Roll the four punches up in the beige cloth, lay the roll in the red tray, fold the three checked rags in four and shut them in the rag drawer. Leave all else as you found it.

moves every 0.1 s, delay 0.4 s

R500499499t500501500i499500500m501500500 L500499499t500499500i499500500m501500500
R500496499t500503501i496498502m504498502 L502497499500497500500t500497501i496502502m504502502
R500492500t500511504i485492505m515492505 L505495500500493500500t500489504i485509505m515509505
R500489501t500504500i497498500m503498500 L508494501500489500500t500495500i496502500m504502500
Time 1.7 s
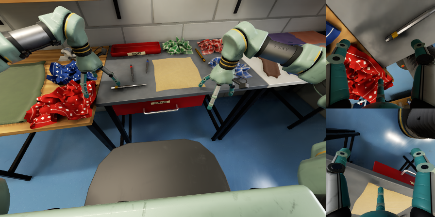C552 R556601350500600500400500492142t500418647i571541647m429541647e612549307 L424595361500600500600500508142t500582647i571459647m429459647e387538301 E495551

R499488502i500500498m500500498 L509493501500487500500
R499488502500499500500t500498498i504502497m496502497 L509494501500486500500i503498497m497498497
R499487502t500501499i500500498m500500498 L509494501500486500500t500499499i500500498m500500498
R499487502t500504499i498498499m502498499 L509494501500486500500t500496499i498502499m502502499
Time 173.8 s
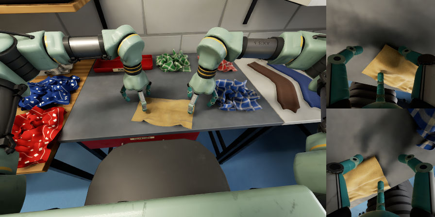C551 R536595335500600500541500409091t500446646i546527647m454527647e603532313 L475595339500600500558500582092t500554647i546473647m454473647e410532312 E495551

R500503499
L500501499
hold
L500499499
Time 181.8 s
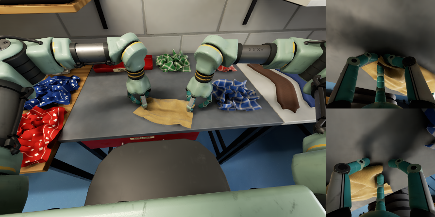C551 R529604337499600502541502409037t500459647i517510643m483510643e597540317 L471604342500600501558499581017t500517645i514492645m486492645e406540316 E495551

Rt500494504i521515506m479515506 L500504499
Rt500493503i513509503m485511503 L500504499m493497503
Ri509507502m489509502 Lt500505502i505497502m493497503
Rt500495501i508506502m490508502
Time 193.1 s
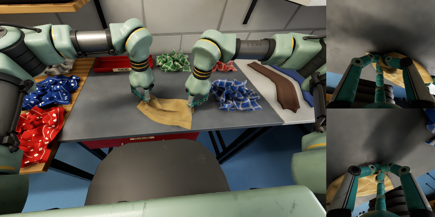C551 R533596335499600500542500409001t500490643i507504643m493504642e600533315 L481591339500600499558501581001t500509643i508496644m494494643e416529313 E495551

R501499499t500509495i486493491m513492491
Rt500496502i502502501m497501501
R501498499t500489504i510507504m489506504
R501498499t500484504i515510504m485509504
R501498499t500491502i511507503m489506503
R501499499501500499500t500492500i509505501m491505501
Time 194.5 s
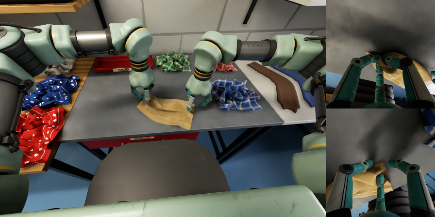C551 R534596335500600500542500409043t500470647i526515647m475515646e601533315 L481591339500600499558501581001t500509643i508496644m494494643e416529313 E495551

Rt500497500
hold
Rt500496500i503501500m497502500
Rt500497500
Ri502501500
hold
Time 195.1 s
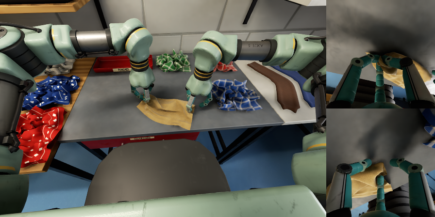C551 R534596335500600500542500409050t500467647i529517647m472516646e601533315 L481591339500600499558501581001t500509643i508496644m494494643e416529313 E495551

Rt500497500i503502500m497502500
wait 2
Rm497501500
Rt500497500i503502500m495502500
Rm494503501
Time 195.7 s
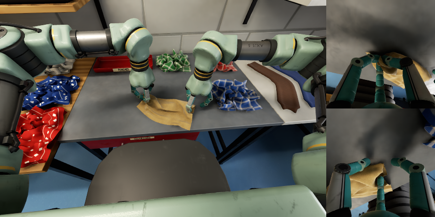C551 R534596335500600500542500409058t500463647i532518647m469518646e601533315 L481591339500600499558501581001t500509643i508496644m494494643e416529313 E495551

Rt500497500
Rm495502501
Rt500496500i503502500m494503500
Rm493503500
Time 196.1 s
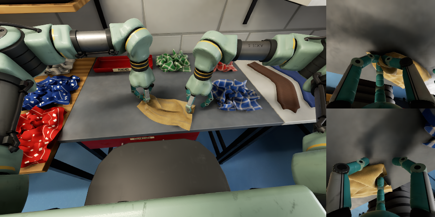C551 R534596335500600500542500409064t500460647i535520647m466520646e601533315 L481591339500600499558501581001t500509643i508496644m494494643e416529313 E495551

hold
hold
Rt500497500i503502500m495503499
R499497499
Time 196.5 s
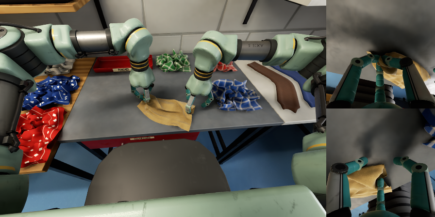C551 R534596335500600500542500409071t500457647i537522647m462522647e601533315 L481591339500600499558501581001t500509643i508496644m494494643e416529313 E495551

R498495499t500496500i504502500m495503499
R496492499t500496500i504502500m495503500
R494489499t500495500i504502500m497502500
R492487499t500495500i504503500m499501501
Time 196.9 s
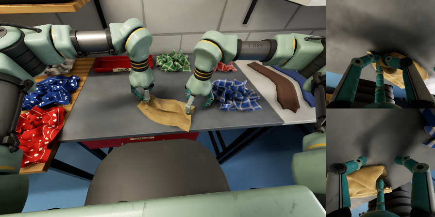C551 R534596335500600500542500409078t500454647i540523647m457524646e601533315 L481591339500600499558501581001t500509643i508496644m494494643e416529313 E495551

R490485499t500496500i504502500
R489483500t500495500i505503500m499501501
R490483500
R493488500m499501500
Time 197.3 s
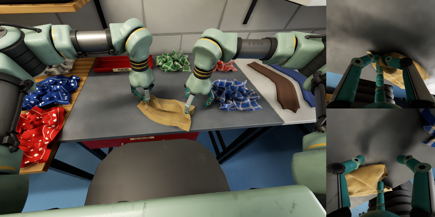C551 R533594335500600500542500409089t500449647i544525647m452527646e600531315 L481591339500600499558501581001t500509643i508496644m494494643e416529313 E495551

R496493499
hold
hold
hold
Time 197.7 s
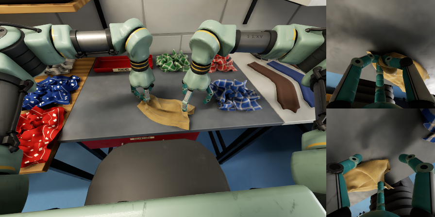C551 R530589335500600500542500409097t500443647i549528647m451528647e597528316 L481591339500600499558501581001t500509643i508496644m494494643e416529313 E495551

L500497499
L500495499
L500492499
L501491499
L501491499
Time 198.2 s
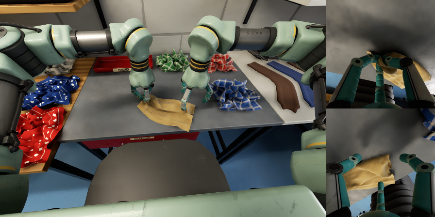C551 R529588335500600500542500409098t500443647i549528647m451529647e597528316 L481591339500600499558501581001t500509643i508496644m494494643e416529313 E495551

L501492499
L500492499
L500491498501500499500
L500491498
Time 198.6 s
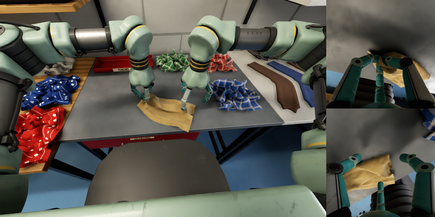C551 R529588335500600500542500409098t500443647i549528647m451529647e597528316 L481589339500600499558501581001t500509643i508496644m494494643e416528313 E495551

L500491498
L500492499
L500492499
L501491499
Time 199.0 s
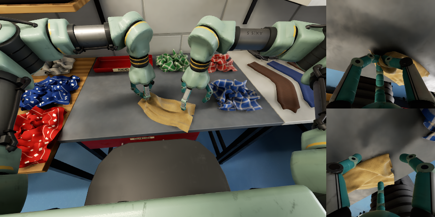C551 R529588335500600500542500409098t500443647i549528647m451529647e597528316 L482586339500600500558500581001t500509643i508496644m494494643e416526313 E495551

L501491499
hold
hold
hold
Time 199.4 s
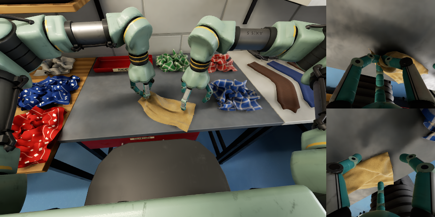C551 R529588335500600500542500409098t500443647i549528647m451529647e597528316 L482584339500600500558500581001t500509643i508496644m494494643e416525313 E495551

hold
hold
hold
hold
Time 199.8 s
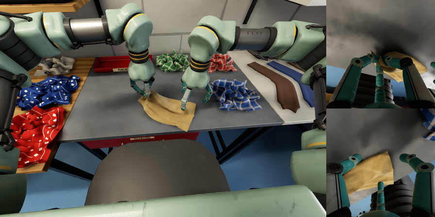C551 R529588335500600500542500409098t500443647i549528647m451529647e597528316 L482583339500600500558500581001t500509643i508496644m494494643e417524313 E495551

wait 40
R493501496500502500500t500499500i501501500m498501500 L500497499500499500500
R487503494500505500500t500497500i503501500m497501500 L500495499
R482506492500506500500 L501494499
R482506492500507500500t500497500i503502500m497501500 L501494499
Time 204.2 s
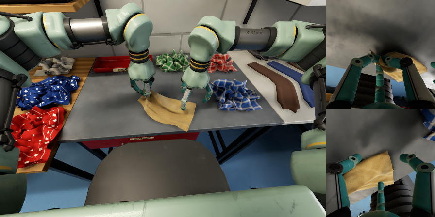C551 R529588335500600500542500409098t500443647i549528647m451529647e597528316 L482583339500600500558500581001t500509643i508496644m494494643e417524313 E495551

R485507493500505500500t500498500 L501495499
R489506494500504500500 L500495499
R494506496 L500495499
R497506498 L500495499
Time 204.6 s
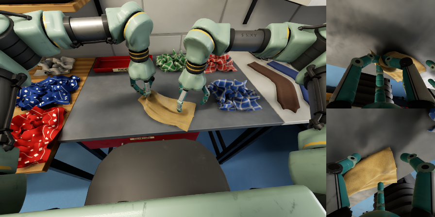C551 R524590333500600500536500407103t500440647i552530647m448530647e593530319 L482582339500600500558500582001t500509643i508496644m494494643e417524313 E495551

R499506499 L501495499
R500506499 L501495499
R500506499
R500506499 L500495499
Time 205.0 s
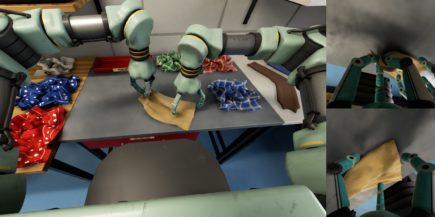C551 R522592332500600500533500406106t500439647i553531647m447530647e591531320 L483581339500600500558500582001t500509643i508496644m494494643e417523312 E495551

R500506499
R500506499 L500496498
R500506499 L500496498
R499505499
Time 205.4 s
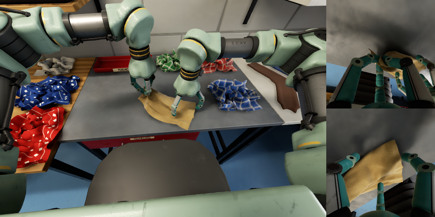C551 R522595332500600500533500406106t500439647i553531647m447530647e591533320 L483580339500600500558500582001t500509643i508496644m494494643e418522312 E495551

R499503499 L500497499
R499501499
hold
hold
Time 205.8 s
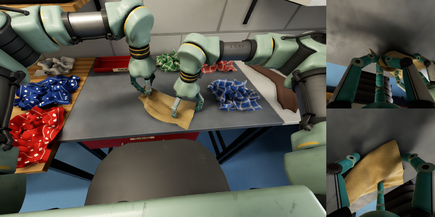C551 R522597332500600500533500406106t500439647i553531647m447530647e591534320 L483580339500600500558500582001t500509643i508496644m494494643e418522312 E495551

hold
hold
hold
hold
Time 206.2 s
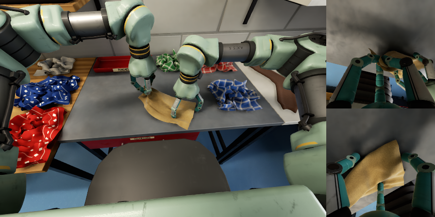C551 R522598332500600500533500406106t500439647i553531647m447530647e591535321 L483579339500600500558500582001t500509643i508496644m494494643e418522312 E495551

hold
R500500499
R500501499
R500502499
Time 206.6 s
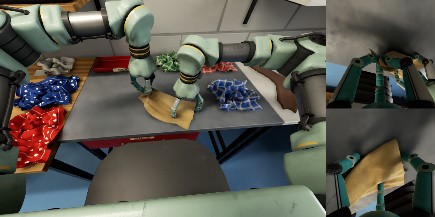C551 R522598332500600500533500406106t500439647i553531647m447530647e591535321 L483579339500600500558500582001t500509643i508496644m494494643e418522312 E495551

R500503499
hold
Rt500503500i499499500m502499500
R500502499t500506500i496497500m505498500
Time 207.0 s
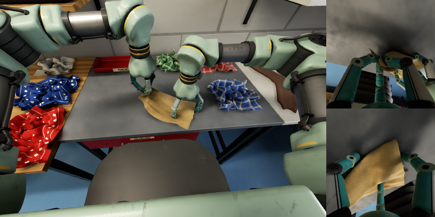C551 R522598332500600500533500406106t500439647i553531647m447530647e591535321 L483579339500600500558500582001t500509643i508496644m494494643e418522312 E495551

Rt500513500i486492500m514492500
R500501499t500519498i476486498m524486498
Rt500523497i469482495m530483495
Rt500527494i466481490m534480490
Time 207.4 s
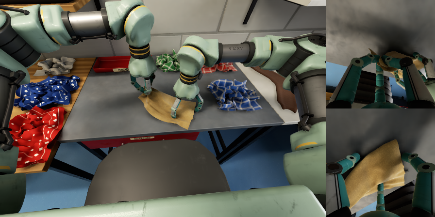C551 R522598332500600500533500406104t500442647i553531647m447530646e591535321 L483579339500600500558500582001t500509643i508496644m494494643e418522313 E495551

Rt500524494i475486491m528484491
R500501498t500518496i487493496m520486494
Rt500503499i509506504m503494499
Rt500491500i522514506m490502501
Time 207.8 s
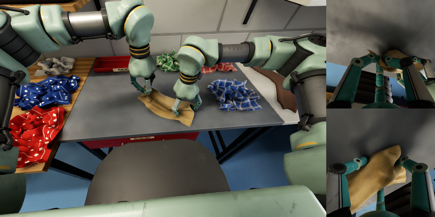C551 R522598333500600500533500406060t500458646i527515644m465522645e591535321 L483579339500600500558500582001t500509643i508496644m494494643e418522313 E495551

Rt500489501i526516506m488503501
Rt500489501i527517505m487503501
Rt500495501i519512501m488503501
Rt500499500i517510500m491502501
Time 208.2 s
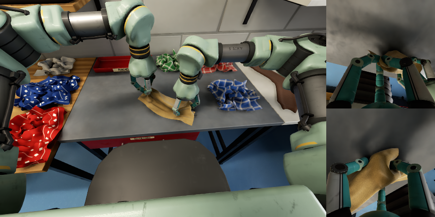C551 R522598332500600500533500406058t500457646i523513642m466523646e591535321 L483579339500600500558500582001t500509643i508496644m494494643e418522313 E495551

Rt500502499i507505500m499500500
Rt500502500i497498500m504498500
Rt500511499i481489498m516492498
Rt500521497i468482493m530484494
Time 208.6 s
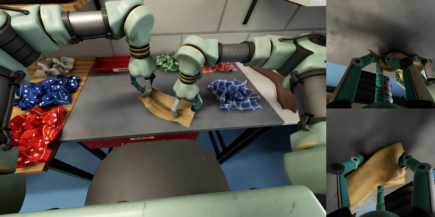C551 R522598332500600500533500406089t500448647i545526646m453526647e591535321 L483579339500600500558500582001t500509643i508496644m494494643e418522312 E495551

Rt500503500i497499501m503499501
Rt500503500i499500501m503498500
Rt500508499i498499500m508494499
Rt500509499i495498499m508494499
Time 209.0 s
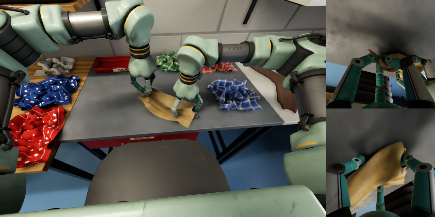C551 R522598332500600500533500406065t500458646i533518645m464521645e591535321 L483579339500600500558500582001t500509643i508496644m494494643e418522313 E495551

R500502499t500507500i496498500m506495500
Rt500505499i498499500m505496500
Rt500502500i499500501m501498501
Rt500511497i488494497m512491497
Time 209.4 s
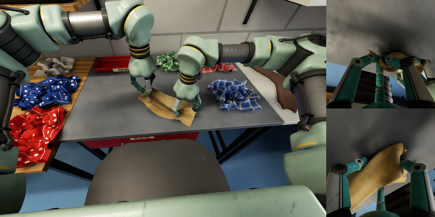C551 R522598332500600500533500406063t500458646i531518645m465522646e591535321 L483579339500600500558500582001t500509643i508496644m494494643e418522312 E495551

Rt500520495i478488492m522485493
Rt500524493i474485489m527483490
R500501499t500525493i476486489m529482489
Rt500530489i474485486m535476483
R500502499500500500500t500530489i479487489m532476483
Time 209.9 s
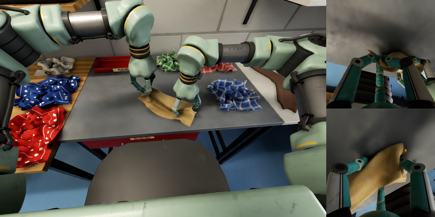C551 R522598332500600500533500406061t500459646i529517645m465522646e591535321 L483579339500600500558500582001t500509643i508496644m494494643e418522313 E495551

Ri484488491m524479486
Rt500527490i487490493m521480488
Rt500524492i490492495m518482491
Rt500525492m519481490
